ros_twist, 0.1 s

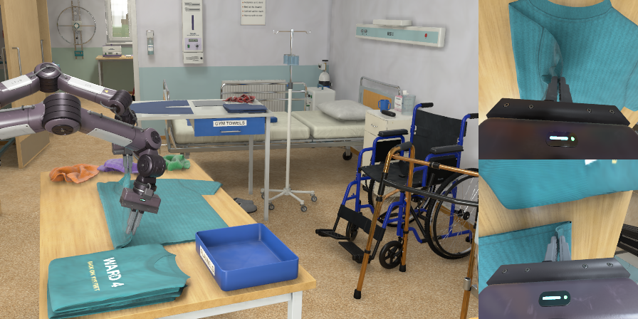R 526 -246 897, -34 0 -94, -94 0 34, 4. L 599 271 932, -1 0 -100, 100 0 -1, 4. Base. Camera 321 -1737 1530, 34 90 -27, 94 -35 0

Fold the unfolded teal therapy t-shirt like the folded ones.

right_twist: {linear: {x: 0.031, y: -0.002, z: -0.044}, angular: {x: 0.00, y: 0.17, z: 0.00}}
right_gripper: {position: 0.002}
left_twist: {linear: {x: 0.069, y: 0.000, z: -0.102}, angular: {x: 0.00, y: 0.00, z: 0.00}}
left_gripper: {position: 0.000}
cmd_vel: {linear: {x: 0.000, y: 0.000}, angular: {z: 0.00}}
